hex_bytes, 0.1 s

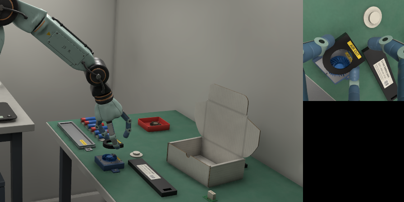R -74 607 1576, 29 94 19, 84 -16 -51, 58, tips 0 -39 147, 27 16 146, -34 21 147. Base. Camera 683, 2 29 96, 100 -7 0

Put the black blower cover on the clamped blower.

78583C8147F57E9821B1D800800800800800800800800800800800800
